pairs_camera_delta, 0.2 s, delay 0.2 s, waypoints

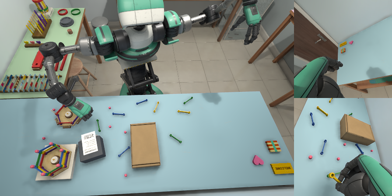R -337 78 830, -20 38 90, 89 46 0, 0, tips 17 35 125, 20 48 119, 4 46 120, -12 52 120, -27 66 110. L 487 -330 775, -1 49 87, -37 -81 45, 96, tips 15 12 123, 21 -106 124, 4 -106 125, -13 -107 122, -28 -104 102. Base. Camera 912, 1 -48 -88

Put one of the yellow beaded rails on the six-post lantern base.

R: position x=-57 y=+0 z=+6 rotation rx=-0.3 ry=+0.8 rz=+0.8 thumb thumb_x=+0 thumb_y=+11 thumb_z=-3 index index_x=+0 index_y=-6 index_z=-3 middle middle_x=+1 middle_y=-3 middle_z=-2 ring ring_x=+0 ring_y=-1 ring_z=+0 little little_x=+0 little_y=+0 little_z=+0 | L: position x=+0 y=+0 z=+0 rotation rx=+0.6 ry=-0.1 rz=+0.0 | base forward=+0 left=+0 turn_left=+0.0
